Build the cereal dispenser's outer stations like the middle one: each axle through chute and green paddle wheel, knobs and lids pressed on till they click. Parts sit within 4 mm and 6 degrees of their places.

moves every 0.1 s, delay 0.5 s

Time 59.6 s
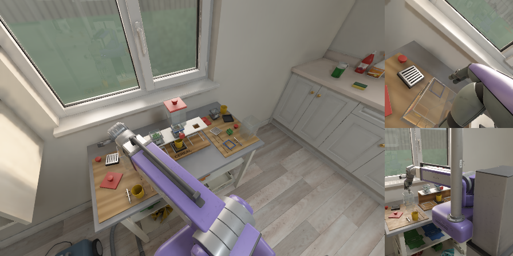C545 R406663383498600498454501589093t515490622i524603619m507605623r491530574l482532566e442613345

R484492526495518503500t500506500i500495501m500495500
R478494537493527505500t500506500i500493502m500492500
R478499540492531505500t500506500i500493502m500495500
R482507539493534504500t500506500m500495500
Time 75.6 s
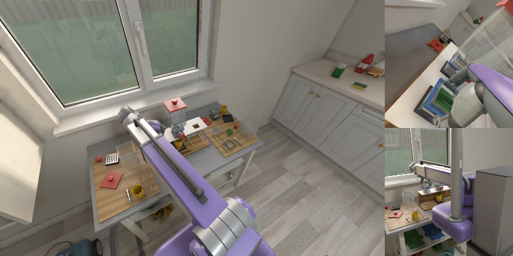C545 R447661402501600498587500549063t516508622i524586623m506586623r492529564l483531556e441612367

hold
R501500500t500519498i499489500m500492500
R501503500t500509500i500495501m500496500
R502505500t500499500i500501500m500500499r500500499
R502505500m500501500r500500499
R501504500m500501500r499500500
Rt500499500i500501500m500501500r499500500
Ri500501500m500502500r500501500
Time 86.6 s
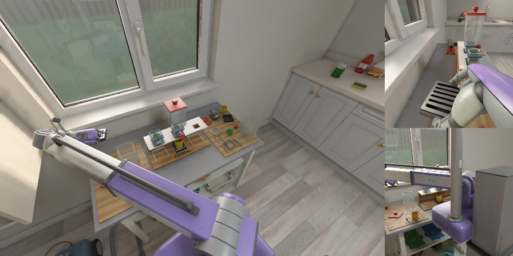C545 R371651392484579559597500526044t515505622i516595621m507533570r492529564l483531556e376614342

B487499500
B473498500
B459496501
B449495501
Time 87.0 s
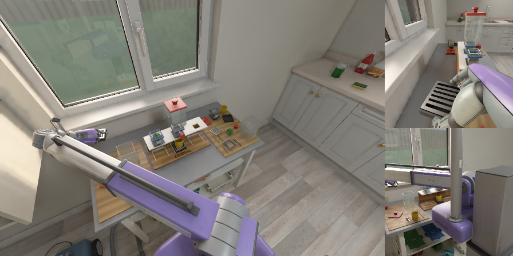C545 R371651392484579559597500526044t516505622i515595621m507533570r492529564l483531556e376614342

B442495501
Rt500523498 B438495500
B439495500
B444496501
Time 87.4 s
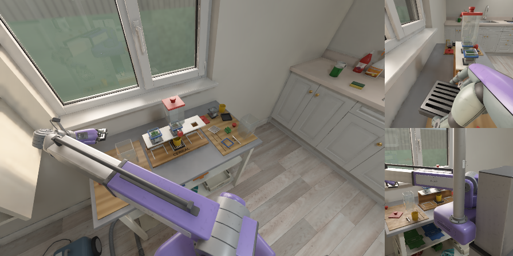C545 R372653387483579559596500527044t516505622i515595621m507533570r492529564l483531556e377615338

B452496501
B464497501
B477498500
hold
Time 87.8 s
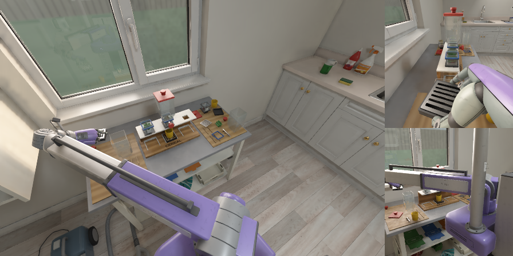C545 R373654391484579559597500526044t515505622i515595621m507533570r492529564l483531556e376616343

hold
hold
hold
hold
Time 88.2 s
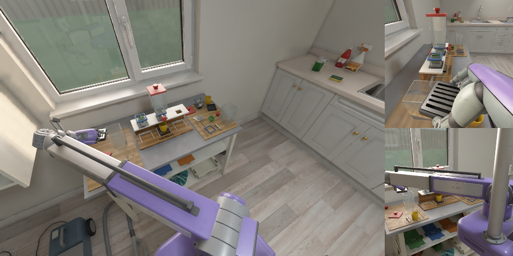C545 R372655389484579559597500526044t515505622i515595621m507533570r492529564l483531556e376618340

R515509504501498501500
R529520510501496501500
R542530515501494501500
R546533516501494501500
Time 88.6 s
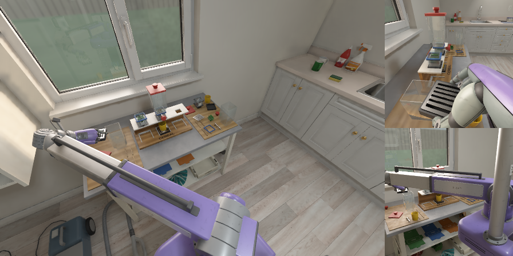C545 R372655389484579559597500526044t515505622i515595621m507533570r492529564l483531556e377618339

R547534517501494500500
R548535517501495499500
R548535517500496499500
R547535517500497499500
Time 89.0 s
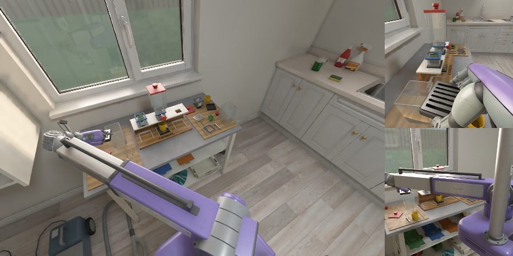C545 R370659395481578559596501529044t515505622i515595621m507533570r492529564l483531556e374620343

R547535518499497499500
R546536519499497499500
R546537520499498499500
R544537522499497499500
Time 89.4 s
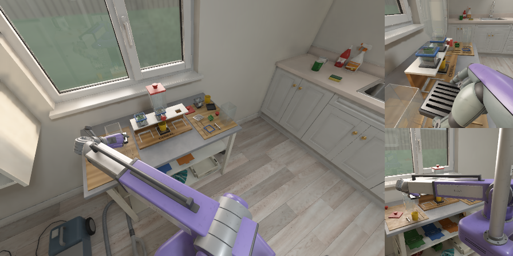C545 R396675400476578558593500537044t515505622i515595621m507533570r492529564l483531556e403634344

R537536526499496499500
R527534530499495500500
R508526536
R491517539500498500500
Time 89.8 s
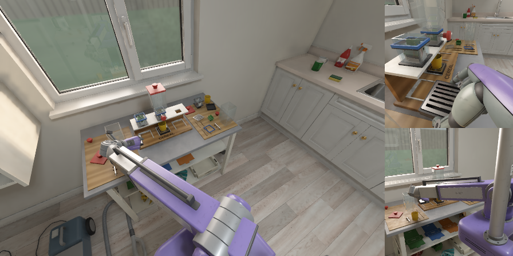C545 R413690407475579556591499542044t515505622i515595621m507533570r492529564l483531556e420646349

R482509537
R482505532
R486502527
R488500522
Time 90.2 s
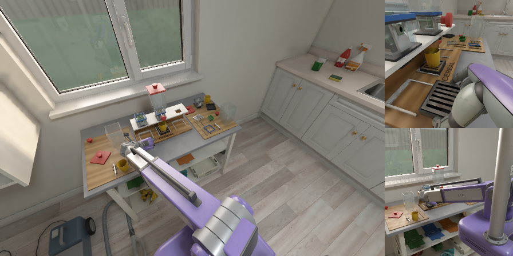C545 R426704417472579554589499547044t515505622i515595621m507533570r492529564l483531556e433658357

R493499513
R498499505t500523498i502479502
hold
hold
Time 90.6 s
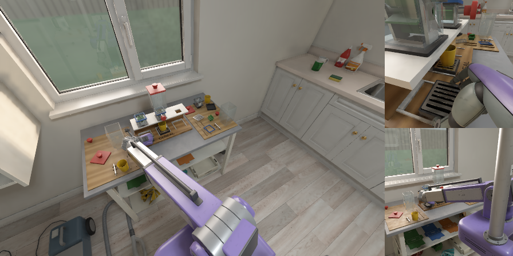C545 R419708431472580554588499547044t515505622i515595621m507533570r492529564l483531556e428663370

hold
R500499500
R499499502500501500500
R499500503501501500500t503523498
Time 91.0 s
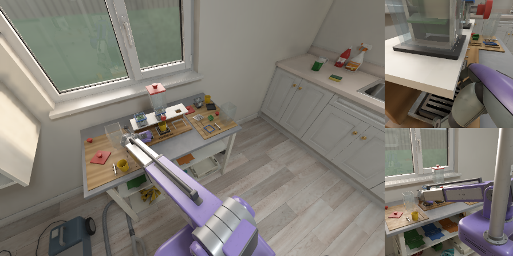C545 R417708436472579554588499547044t514505622i515595621m507533570r492529564l483531556e425664376

R499500504501501500500
R499501503
R500502503
R500503502
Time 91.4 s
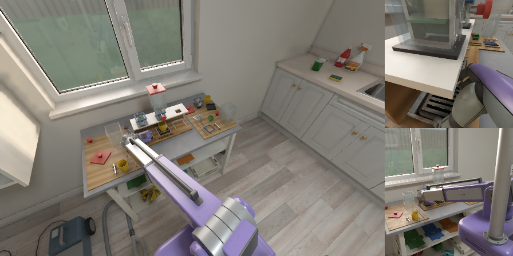C545 R417709436472579554588499547044t513505622i516595621m507533570r492529564l483531556e425664376

R500504502
R500503501
R501503501
R501503500
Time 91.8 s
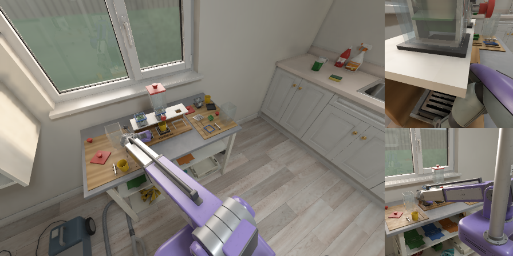C545 R416709438473579555589499546044t514505622i516595621m507533570r492529564l483531556e423665377

R501502500500501499500
R501498500500500500500
hold
hold
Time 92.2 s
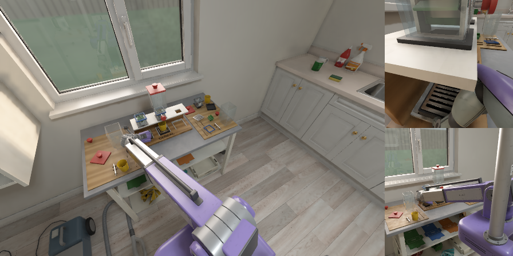C545 R415711438473579555589499546044t515505622i516595621m507533570r492529564l483531556e423666378

R500499500
hold
hold
R501499500501501499500t501513500i500489502r500500499
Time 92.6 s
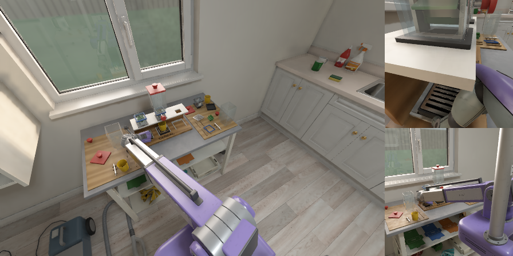C545 R415711438472579555589499547044t515505622i516595621m507533570r492529564l483531556e423666378

Rt500501500i500499500r500500499
Rt500499500i500501500r499500500
Rr499500500
Rt500499500r500500499
Ri500501500r500500499
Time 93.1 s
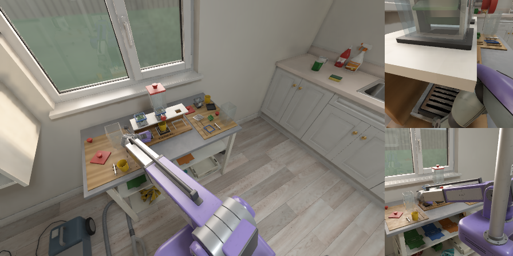C545 R415711438472579555589499546044t515505622i516595621m507533570r492529564l483531556e423666378

Rt499495500i500504499
R501498499t499490500i500506498m500501507r500500503l500501504
R504492493t499489500i500504499m500501511r500501510l500500505
R508486487t500494500m500502511l500500507
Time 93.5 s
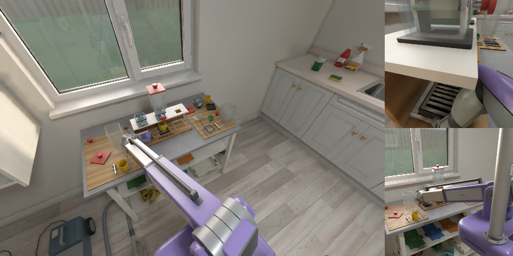C545 R415711438473579556589498546047t516503622i516597621m507533570r492529564l483531556e422667378

R513484478t501499500i500499501m500502509r499502509l500500509
R515488474i500498501m500502506r499502505l500501509
R515491473t500501500r500501504
R513493478m500501502r500501502
R509496487l500501502
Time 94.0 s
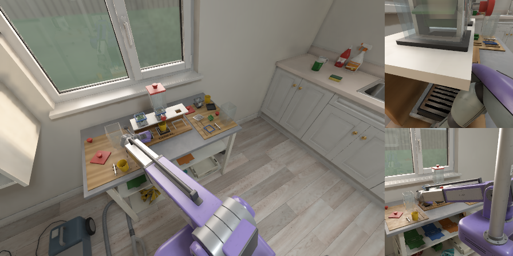C545 R416709437473579556589498546060t515493622i516602619m507534578r492529570l482531560e423666377

R504498495
hold
Rl500500501
hold
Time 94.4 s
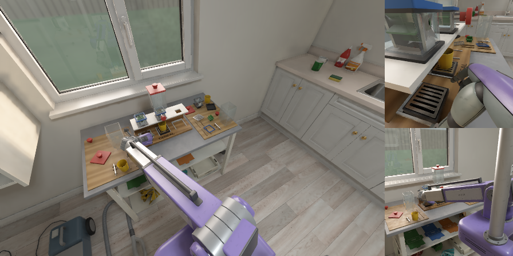C545 R421705428473579556589498546060t515494622i516600620m507536586r491531578l482532569e428662369

R497498492501496502500t500503500i500497501m500500501
R488494478504489505500t500506500i500496501
R480490463507483507500t500504500i500496501
R475487454508480509500t500504500i500496501
